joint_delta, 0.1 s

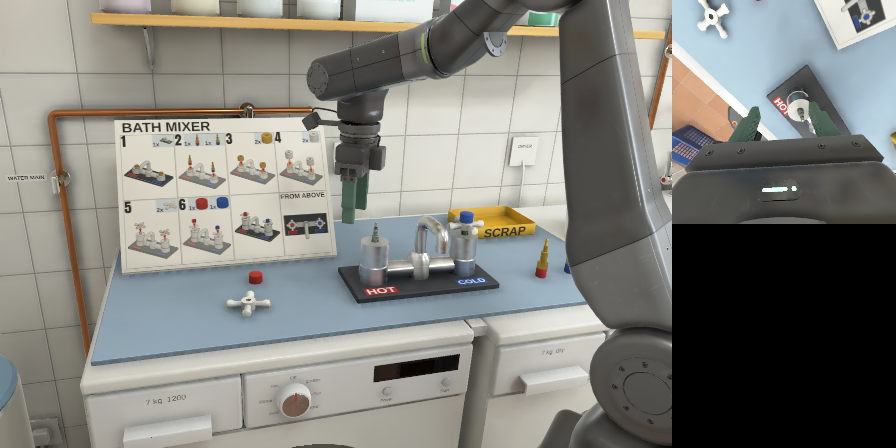R joints 9 31 75 1 74 152, 555 -143 165, 0 1 -100, 32 -95 -1, 70. Torso joints 410. Base. Camera 71 589 471, 54 -76 -36, -81 -59 3

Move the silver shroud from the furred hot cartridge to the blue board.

R536491509495502596500 B500500500
